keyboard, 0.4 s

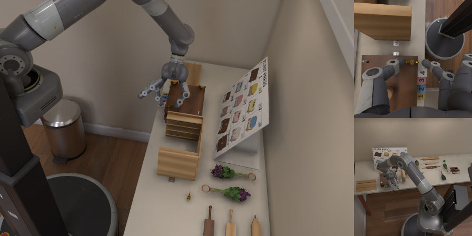R 44 895 966, -11 88 -46, -99 -3 17, 46, tips 0 -36 176, 30 122 160, 0 33 178, -30 123 158. Base. Camera 1006, 6 71 70, 100 -9 0

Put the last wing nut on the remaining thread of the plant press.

> r44 s1 x1
